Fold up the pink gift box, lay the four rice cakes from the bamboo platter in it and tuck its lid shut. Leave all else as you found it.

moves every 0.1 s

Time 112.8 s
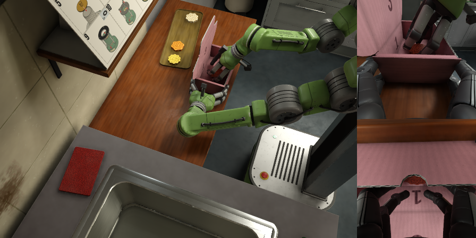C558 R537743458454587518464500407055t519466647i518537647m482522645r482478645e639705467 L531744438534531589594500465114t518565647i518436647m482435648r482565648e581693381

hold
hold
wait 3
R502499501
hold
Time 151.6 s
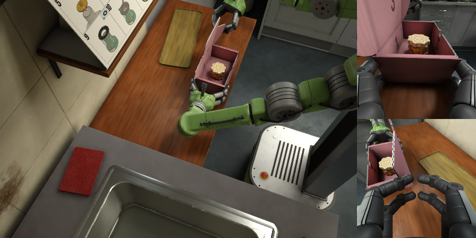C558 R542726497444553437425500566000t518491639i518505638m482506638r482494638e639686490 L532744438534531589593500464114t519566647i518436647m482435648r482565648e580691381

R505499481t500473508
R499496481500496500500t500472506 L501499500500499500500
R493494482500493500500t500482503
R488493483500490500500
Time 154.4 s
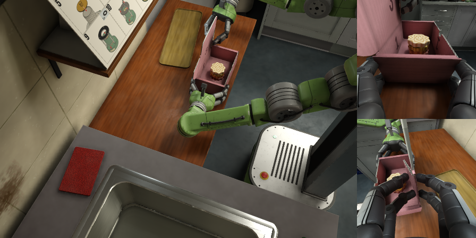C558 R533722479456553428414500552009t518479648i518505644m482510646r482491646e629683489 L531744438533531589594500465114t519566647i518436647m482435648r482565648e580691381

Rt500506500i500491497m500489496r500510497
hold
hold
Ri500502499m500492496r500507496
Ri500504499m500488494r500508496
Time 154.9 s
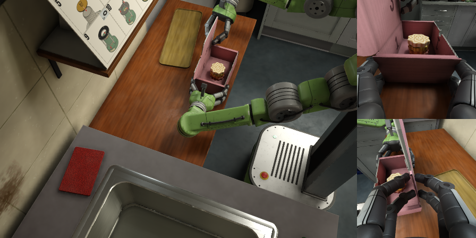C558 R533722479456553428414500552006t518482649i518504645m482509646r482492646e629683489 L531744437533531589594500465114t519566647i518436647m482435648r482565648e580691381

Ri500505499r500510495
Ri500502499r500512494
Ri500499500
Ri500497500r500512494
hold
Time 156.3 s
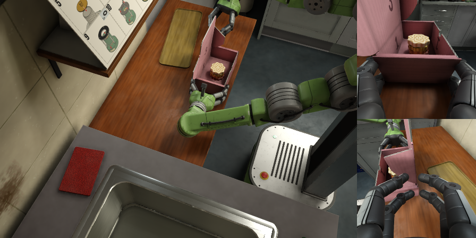C558 R539722492456553428415500552019t518478648i518513644m482515646r482486645e630682493 L531744438533531589594500465114t519566647i518436647m482435648r482565648e580691381

R516508523498498501500t500490499i500519503m500516501r500483502
R514516506496496502500t500487500i500520502m500518501r500481501
R516529494492493504500t500485500i500520501m500519501r500480501
R518536490490490505500t500484500i500519500m500519500r500480500
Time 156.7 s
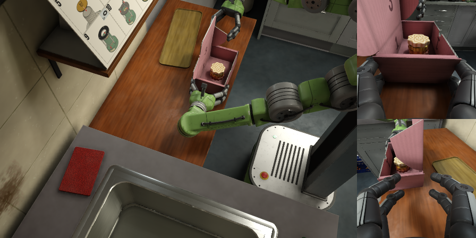C558 R546731494460545420411501545060t518461647i518537647m482536647r482464647e630684497 L531744438533531589594500465114t519566647i518436647m482435648r482565648e580691381

R519537490490490505500t500484500i500519500m500519500r500481500
R516530491491492505500t500484500i500519500m500519500r500482500
R510520490494496503500t500483500i500519500m500518500r500482500
R504510488496498502500t500482499i500518499m500518499r500482499
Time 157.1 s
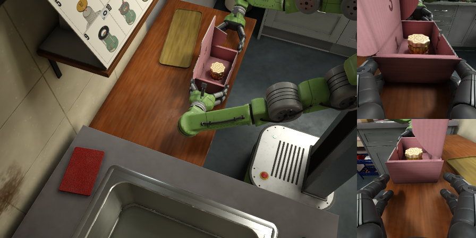C558 R551742490466533412407500536105t518439647i518561647m482560647r482440647e627688501 L531744438533531589594500465114t519566647i518436647m482435648r482565648e580691381

R500504485t500486500i500518499m500518499r500482499
R497502483499500500500t500487498i500516497m500516497r500484497
R495501482499501500500t500491497i500509497m500510497r500490497
R494501481t500493497
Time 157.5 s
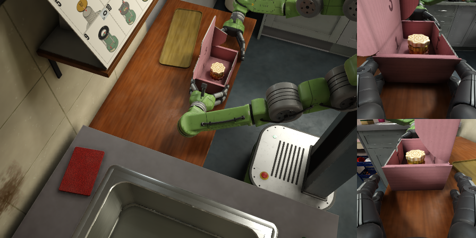C558 R550743483466531411407500536126t518423645i518578644m482578645r482423645e627690498 L531744438533531589594500465114t519566647i518436647m482435648r482565648e580691381

R493501481t500495498
R493501481t500499500
R496500488t500501500
Rt500501500
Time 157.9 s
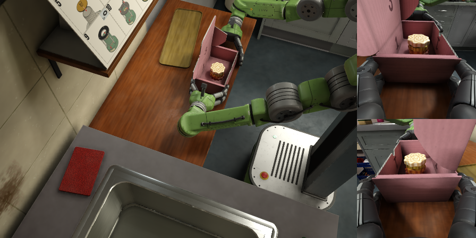C558 R547744477466531411407500536126t518421644i518579644m482579644r482421644e627691495 L531744438533531589594500465114t519566647i518436647m482435648r482565648e580691381

hold
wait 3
Rt500506503i500495503m500494503r500505503 Lt500488503i500523504m500520503r500481503
Rt500511503i500490503m500489503r500510503 Lt500499500i500500501m500500501r500500501
Rt500511502i500489502m500488502r500512502 Lt500501500i500499500m500499500r500501500
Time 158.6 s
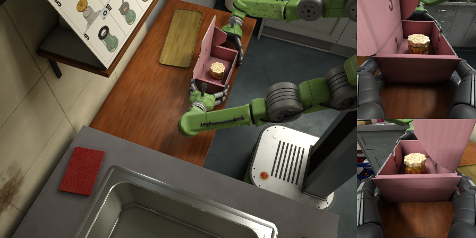C558 R547744477465531411407500536126t518427646i518575646m482574646r482426646e627691494 L531744438533531589594500465117t519567646i518434647m482434648r482566648e580691381

Rm500489500r500511500 Lt500501500m500499500r500501500
Rt500494499i500498501m500498501r500502501 Lt500501501i500500501m500499500r500501500
Rt500501502i500485505m500487504r500512504 Lt500501501i500499501m500498501r500502501
Rt500514504i500470505m500471505r500528505 Lt500507499i500492499m500491498r500509498
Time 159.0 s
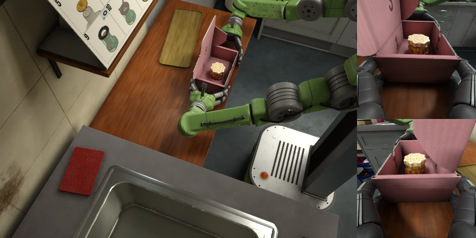C558 R547744477465531411407500536124t518428646i518568647m482566647r482433647e627691495 L531744438533531589594500465125t519571646i518430647m482432648r482569648e580691381

Rt500525505i500461503m500462503r500539503 Li500491499
Ri500464503r500540503 Lt500506498i500492498r500505498
Rm500463502 Lt500502499i500499499
Rt500520504m500462502 Lt500499500r500501499
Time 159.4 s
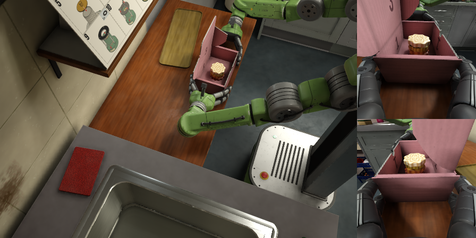C558 R547744477465530411407500536116t518432647i518564648m482564648r482435648e627691495 L531744438533531589594500465126t519578644i518422645m482424646r482576646e580691381

Rr500539502
hold
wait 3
L498496493498500502500
L493491481494501504500
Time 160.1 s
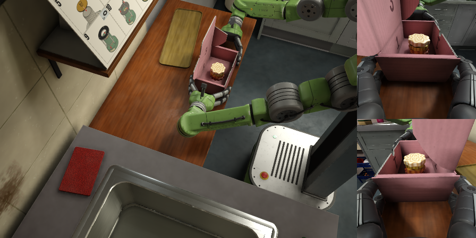C558 R547744477465530411407500536116t518432647i518564648m482564648r482435648e627691495 L530743435533533588594501465126t519577645i518423645m482424646r482577645e581691381

L491485476492501505500
L493480480492501506500e506495496
L492472490492500506500
L489461501493500506500
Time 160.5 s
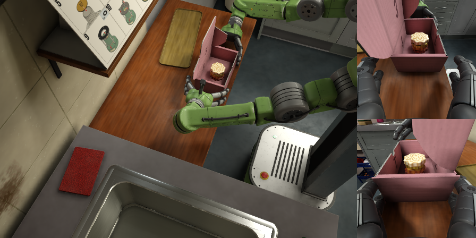C558 R547744477465530411407500536116t518432647i518564648m482564648r482435648e627691495 L526733429529547583593505464126t519577645i518423645m482424646r482577645e583688379

L486452508495500505500
R501500500 L483447511496500505500
L484446513495500506500
R501501499 L490448515495500508500
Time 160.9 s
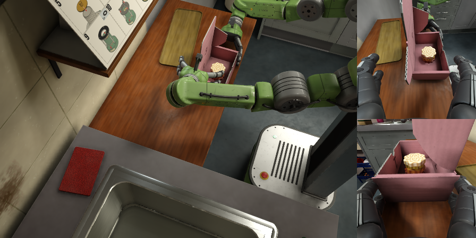C558 R547744477465530411407500536116t518432647i518564648m482564648r482435648e627691494 L519712433525555580593510464126t519577645i518423645m482424646r482577645e581678382

L499454522494499510500
L507459533493498511500
L512468539494498510500
L514481538495499507500
